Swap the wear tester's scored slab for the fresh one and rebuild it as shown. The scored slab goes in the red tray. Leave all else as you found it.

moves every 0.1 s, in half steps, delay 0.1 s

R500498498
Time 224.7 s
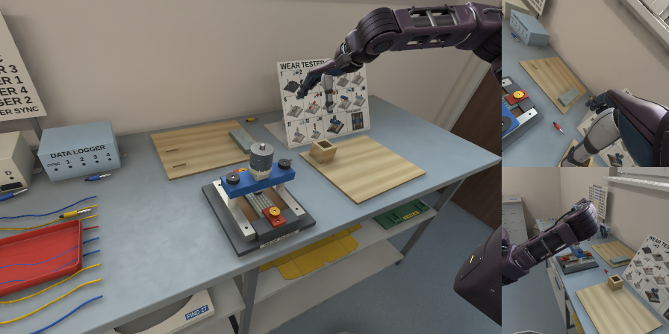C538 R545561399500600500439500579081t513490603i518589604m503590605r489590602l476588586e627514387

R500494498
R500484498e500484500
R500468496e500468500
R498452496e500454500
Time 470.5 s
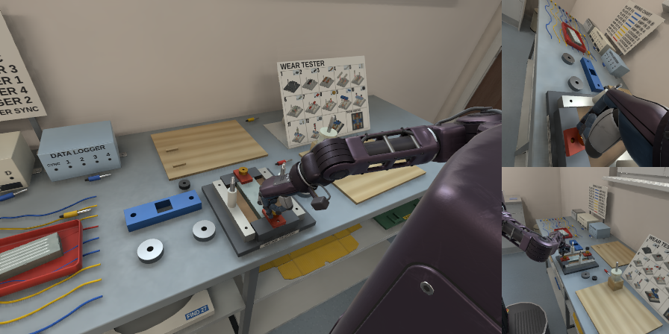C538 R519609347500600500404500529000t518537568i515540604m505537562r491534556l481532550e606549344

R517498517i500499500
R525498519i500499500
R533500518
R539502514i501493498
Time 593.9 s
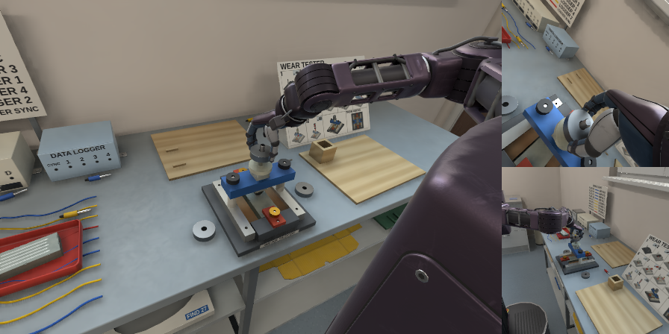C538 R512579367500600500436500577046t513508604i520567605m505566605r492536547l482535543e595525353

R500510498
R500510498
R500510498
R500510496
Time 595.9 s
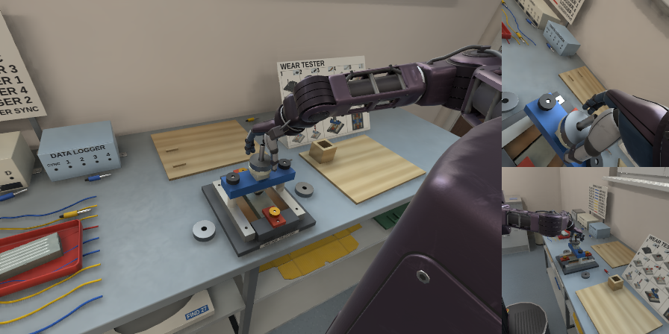C538 R513583368500600500436500577069t513497605i520579606m505579606r492535549l482534545e595528353

R450476461500488500500t500501500l500500502e456482510
R429508446500486500500r500500502l500500501
R419542440500488500500l500500501
R415564439500488500500r500500502l501499502
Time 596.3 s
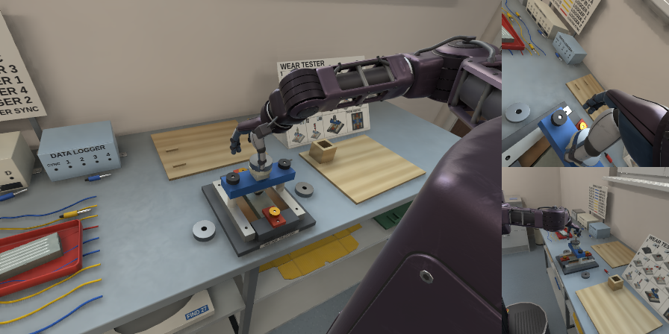C538 R503582360500600500430500572069t513499605i520580605m505579606r492534553l482533548e587525354

R417572438500490500500r500500502l501500501
R425582442500488500500l501500501e414552495
R433590450500488500500
R450600461502488500500
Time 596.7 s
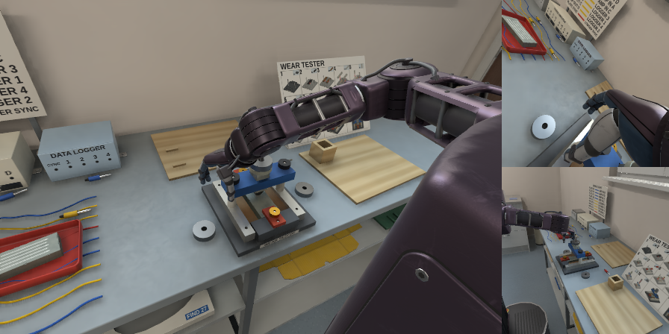C538 R487596350501600500425501566069t513499605i520580605m505579606r492534555l482533550e570535355

R462608470500488502500
R479596483500490502500
R492572492e489540487
R498540498502496500500
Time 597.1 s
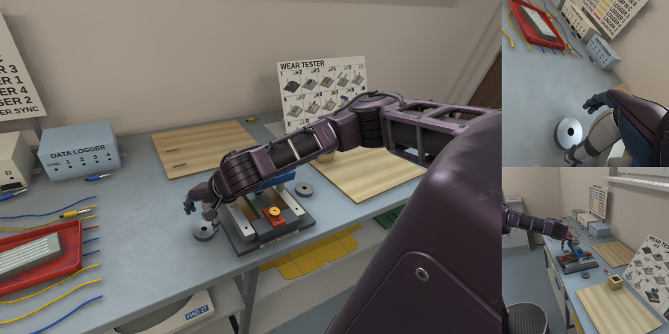C538 R481615345501600499420501561069t513499605i520580605m505579606r492534555l483533550e561548351

R500516498
hold
hold
hold
hold
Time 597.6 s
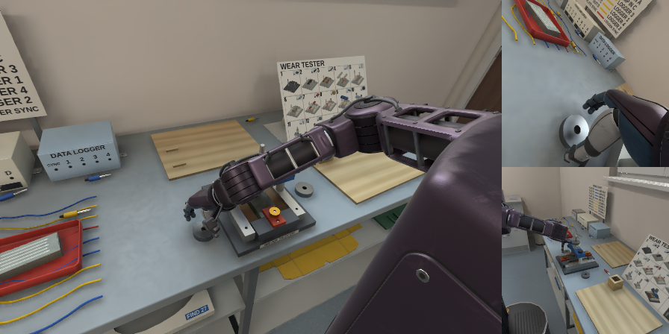C538 R481618345501600500420500560069t513499605i520580605m505579606r492534555l483533550e560550351

R504518498t500504500i500495500m500496500
R506532498
R506530498t500504500i500496500m500496500
R502512500500500502500t500504500i500496500m500495500
R500502498t500504500i500495500
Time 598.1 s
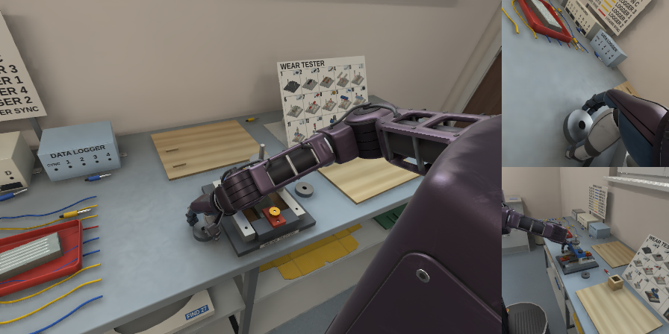C538 R482623345501600500420500560061t513503605i520575605m505576606r492534555l483533550e560553350

Rt500504500m500495500
Rt500504500i500495500m500495500
Rt500504500i500495500m500495500
Rt500504500i499500500m500495500
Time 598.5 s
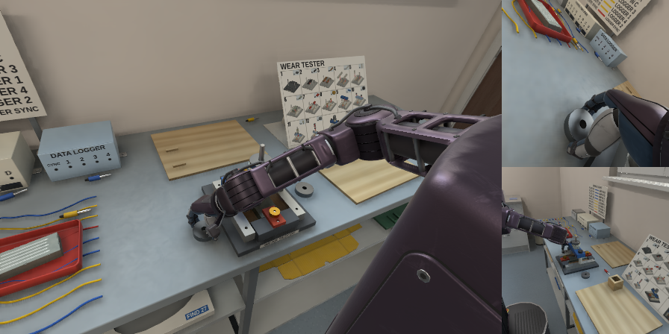C538 R482623345500600500420500560050t513507605i520570605m505570606r492534555l483533550e561553350

Rt500499500m500494500
Rt500505500i499497500m500497499
Rt501515498i500492499m500493498r500500498l500500498
Rt501524496i500488499m500490497
Rt501525495i499488498m500489497r500500497l500500498
Rt502526495i499486498m500487497l501500498
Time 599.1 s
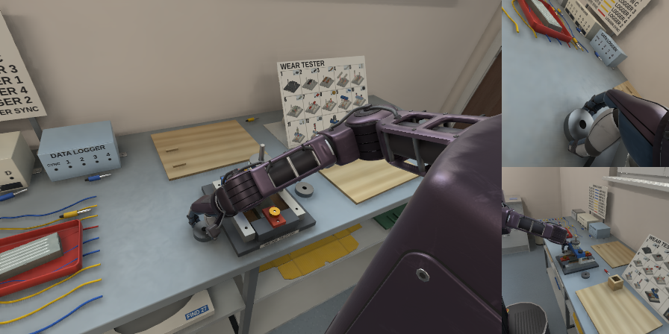C538 R482623345500600500420500560046t513510604i520569605m505568605r492534553l482533548e561553350

R498496498t502525495r500500498
R498492498r500500498l500500498
R498470498500502500500r500500498l500500498
R498434498500506500500
R498400498500508500500r500500498l500500498e503440520
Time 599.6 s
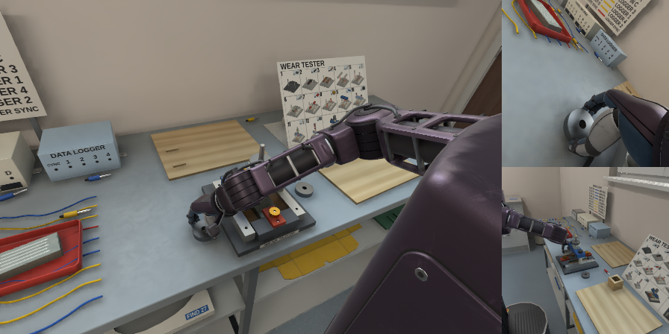C538 R482622345500600500420500560046t513510605i520568605m505568605r492534551l482533546e561552350

R500380498500508500500e499426520
R504372500500510500500e505420520
R512370507500512500500i498486498r500501499l500501499e517420517
R527378519500512498500e531422514
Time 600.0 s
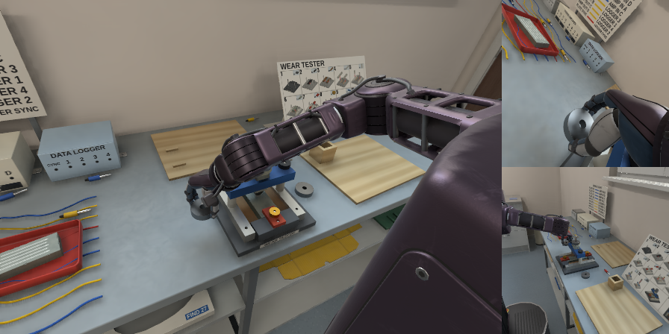C538 R482601345500600500423500564046t513510605i520568605m505567605r492534549l482533544e562540354

R548388531500510498500e549406511
R566406544500510498500
R581420558500512500500r499501499l500501500e590428499
R590436563500512500500
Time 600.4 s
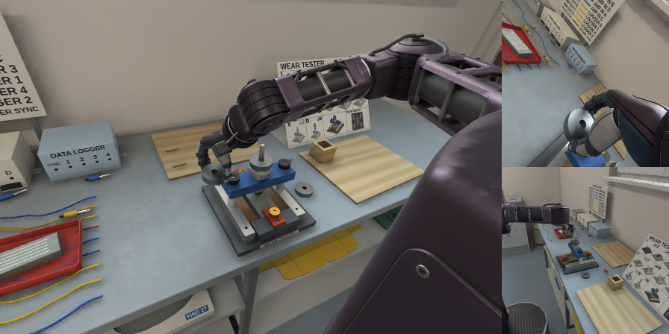C538 R490580351500600500428500570046t513510605i520568605m505567605r492534548l482534543e571524356

R594444565500510500500
R583460558500508500500
R564486545500508498500
R537502526500506498500
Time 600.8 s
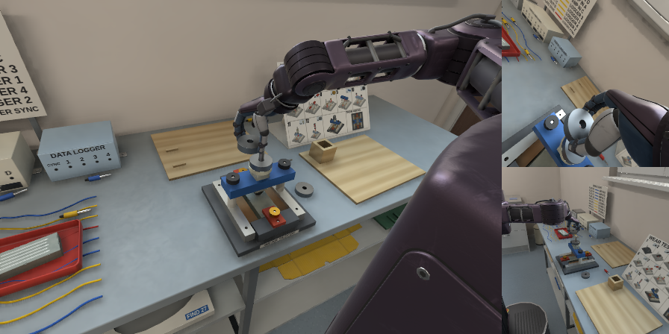C538 R507570363500600500433500574046t513510605i520568605m505567605r491535547l482535543e591518353

hold
R502500502500502500500
hold
hold
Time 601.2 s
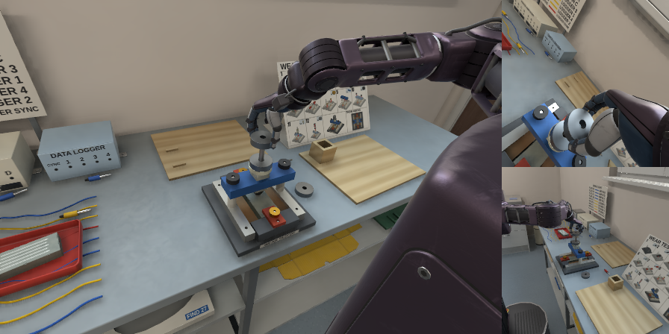C538 R512570367500600500435500576046t513510605i520568605m505567605r491535547l482535543e595519352

hold
R500498496
R500500496
R500504496
R500506496
R500508496
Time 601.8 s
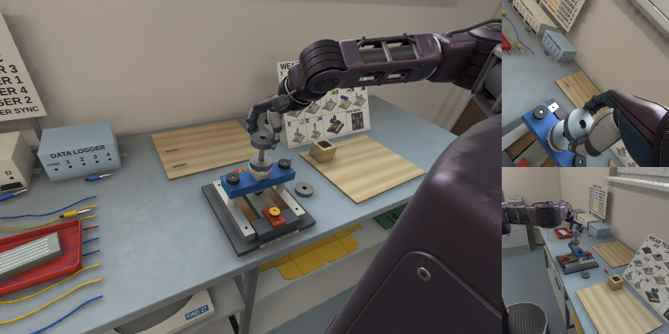C538 R513571367500600500436500576046t513510605i520568605m505567605r491535547l482535543e595519352

R500510496
R500512496
R500512498
R498510498
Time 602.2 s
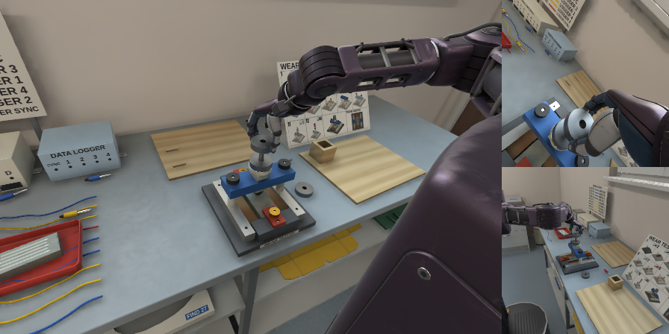C538 R513573367500600500436500576046t513510605i520568605m505567605r491535547l482535543e595520352

R498510498
R498510496
R500510498e502500500
R500510498
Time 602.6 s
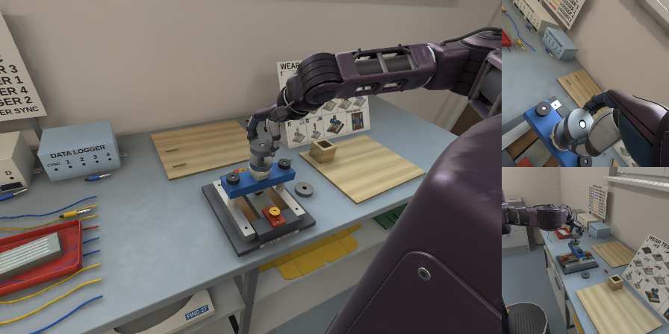C538 R513576367500600499436500576046t513510605i520568605m505567605r491535547l482535543e595522352

R500510498
R500512496
R500510498
R500510498
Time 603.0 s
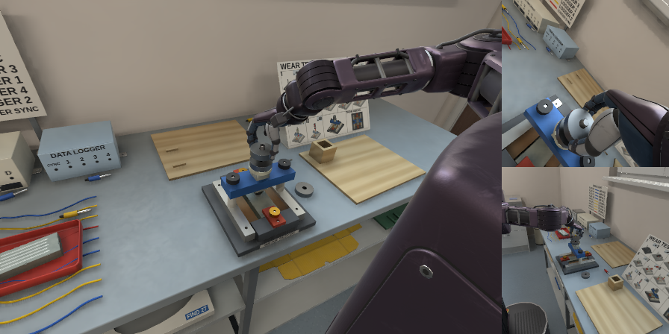C538 R513578367500600500435500576046t513510605i520568605m505567605r491535547l482535543e595522352

R500510498
R498510498
R498510498
R500508498
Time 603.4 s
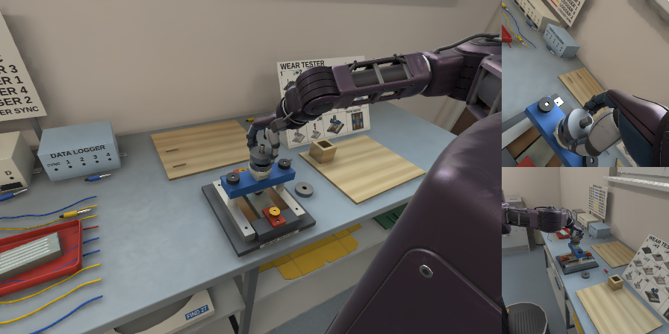C538 R513581367500600499436500576046t513510605i520568605m505567605r491535547l482535543e595524353

R500504496
Rt503525495r500501499
hold
R500500498
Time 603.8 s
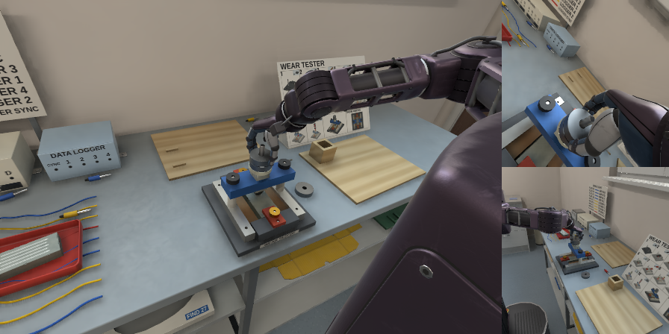C538 R513582367500600500436500576046t513510605i520568605m505567605r491536547l482535543e595525353

Rt502523496i499487499m500489498
Rt501511499i499494499m500495499
Rt500499500i500501500m500501500
R500498498t500497500i500503500m500503500
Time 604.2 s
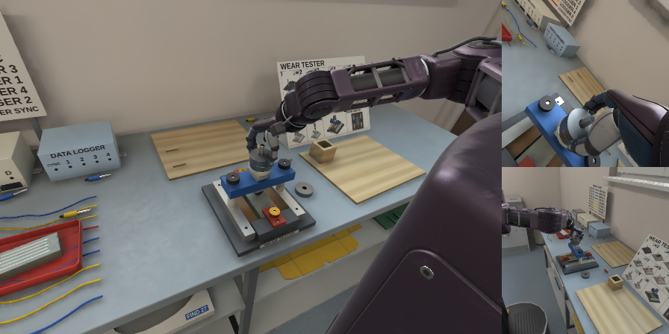C538 R513582367500600500435500576046t514509605i520569605m505568605r491536547l482535543e595525353

Rt500496500i500504500m500504500
R498496498t499489499i500512500m500512500r500500501l500499502
R498494496t499491500i500508500m500510500r500498505l500499503
R498484496t499495500m500506500r500499504
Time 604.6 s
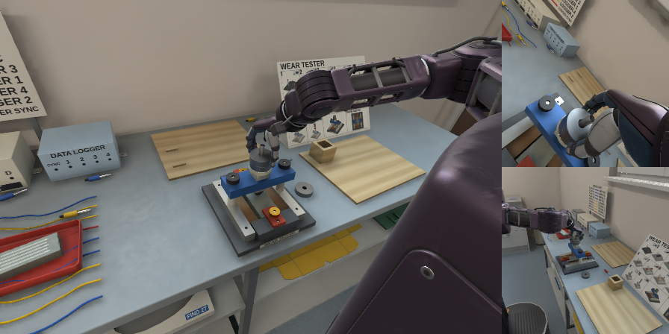C538 R513582367500600500436500576058t513504605i520575605m505574605r491536547l482535543e595525353

R500472498r500497504l501498503
R523480511r500498503l501499503
R552502527l501499502
R578530542r500500502e573510472
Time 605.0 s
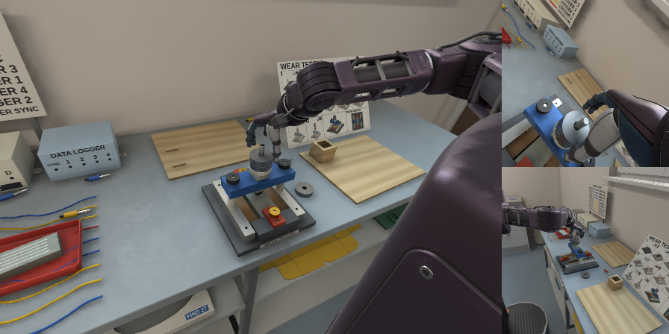C538 R514578368500600500436500576069t512498605i520580605m505580605r491533552l482533548e596523352

R591550549l500500501e574516468
R593560549l500500501e572520464
R591566547r500501501l500500501e560522467
R582574544
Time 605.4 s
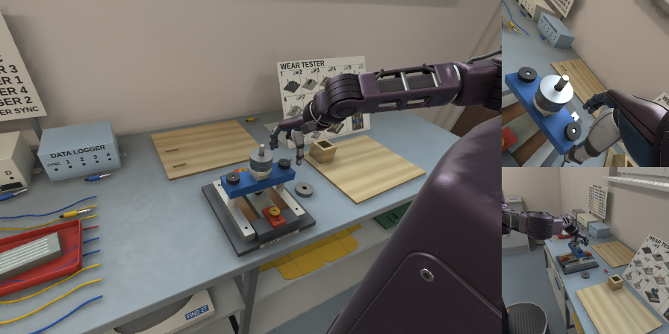C538 R530586377500600500435500576069t512498605i520580605m505580605r491533554l482532549e610526346

R574582542r500501501
R560594533
R545606524
R527598513
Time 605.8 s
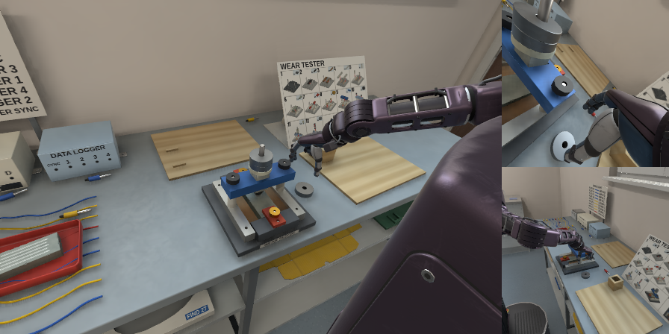C538 R545602385500600499435500576069t512498605i520580605m505580605r492534555l482532550e616531342

R512578505
R502544500502500500500
R500520498
hold
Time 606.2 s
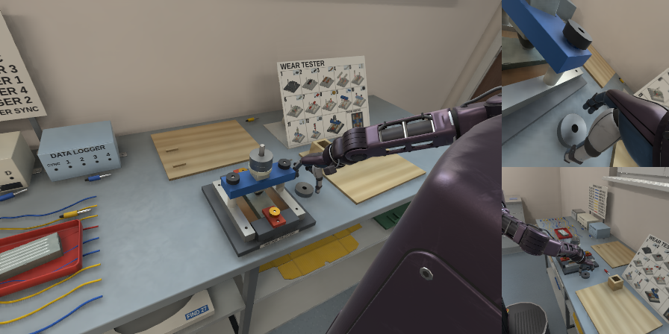C538 R549618387500600499435500576069t512498605i520580605m505580605r492534555l482532550e614538342

hold
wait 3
R498496500
hold
R498498500
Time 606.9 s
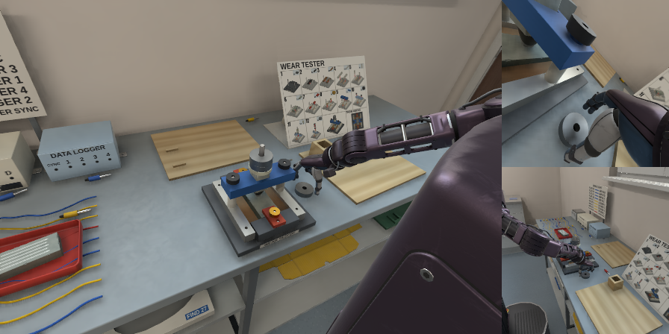C538 R549618387500600500435500576069t512498605i520580605m505580605r492534555l482532550e614538342

hold
hold
R500518496t500502500i500498500m500498500
R500532494t500504500i500495500m500495500
R500530494t500504500i500495500m500495500
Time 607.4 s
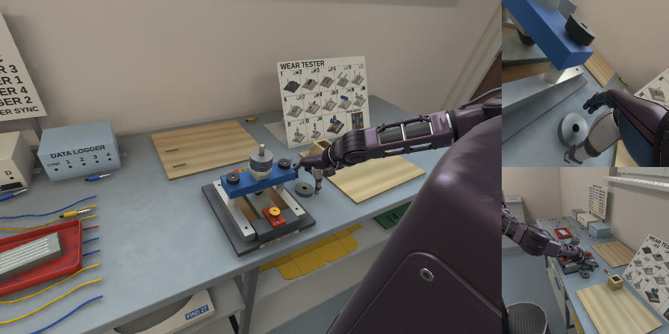C538 R549619387500600500435500576068t512499605i520579605m505579605r492534555l482532550e614539343

Rt500504500i500495500m500495500
Rt500504500i500495500m500495500
Rt500504500i500495500m500495500
Rt500504500i500495500m500495500
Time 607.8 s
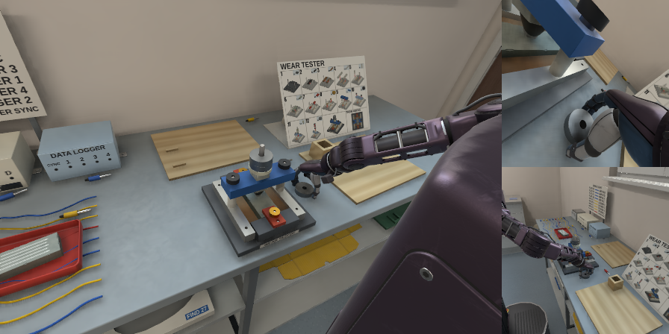C538 R549623386500600500435500576056t513504605i520572605m505573605r492534555l482532550e613541343

R498500498t500504500i500495500m500495500
Rt500504500i500501500m500495500
Rt500504500i500498500m500498500
Rt501514499i499493500m500495499r500500498l500501499
Rt502523497i499488499m500490498l501500498
Rt502525496i499488498m500488497r500500497l501501498
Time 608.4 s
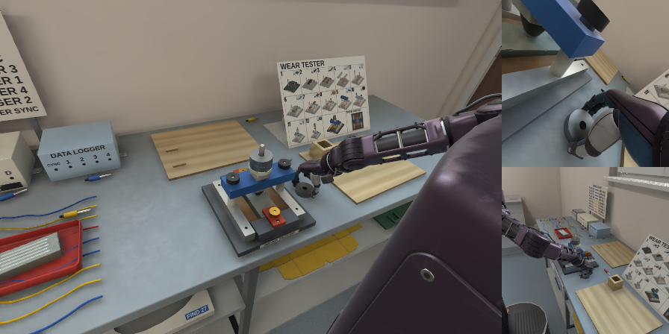C538 R549623386500600500435500576048t512508605i520568606m505568605r492534554l482533549e613541343

R498496498t502526495i499487498m500487497l501501498
R498492498r500500498l501500498
R500472498i499487498r500500498l500500498
R500442498r500500498l500500498e514462499
R500412498
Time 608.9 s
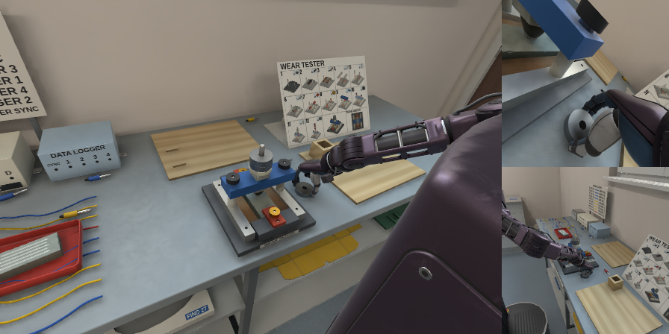C538 R549622386500600500435500576046t513509605i520568605m505567605r492534551l483533546e613540343

R498394498r500500498l500500498
R492386494
R481384489
R467392482r500501498l500501499
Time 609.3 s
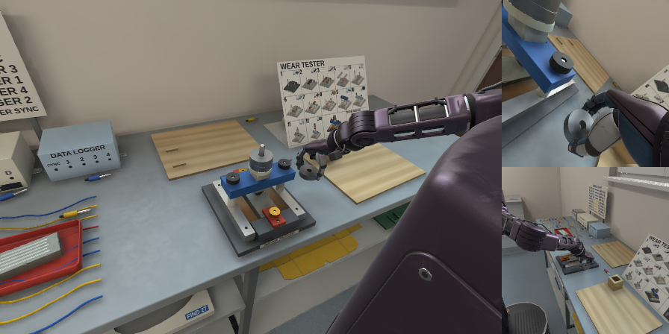C538 R549603386500600500436500576046t513509605i520568605m505567605r492534549l482533544e618531341

R452400473
R436412463
R424426458e463466524
R417436454
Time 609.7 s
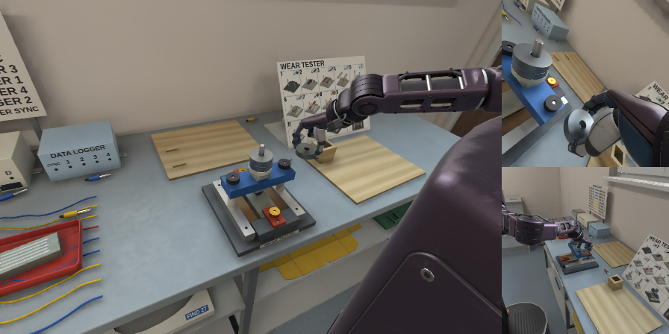C538 R541584382500600500435500576046t513509605i520568605m505567605r492535547l482534543e617525342

R411440451
R411446449r500501499l500501500
R409448449
R424464456
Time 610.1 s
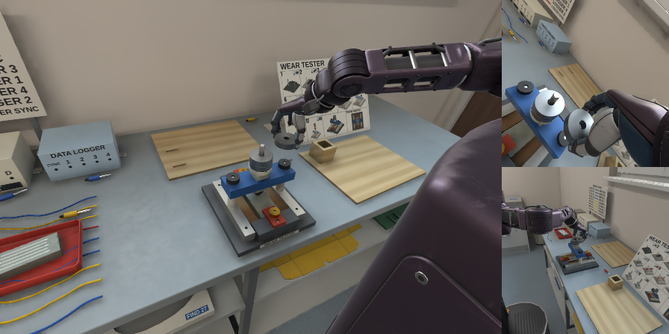C538 R524573373500600500435500576046t513509605i520568605m505567605r492535547l482535543e606519348

R442486465
R467504478
R485506489
hold
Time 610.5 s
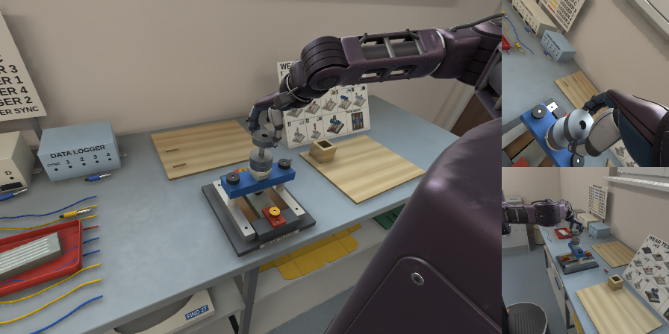C538 R513570367500600500436500576046t513509605i520568605m505567605r492536547l482535543e595517352

hold
hold
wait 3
R500500496
R500504496
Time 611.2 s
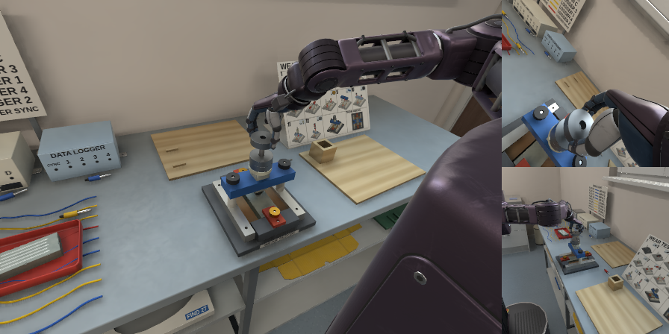C538 R512570367500600500435500576046t513509605i520568605m505567605r492536547l482535543e595517352

R500506496
R500508498
R500510498
R500512498
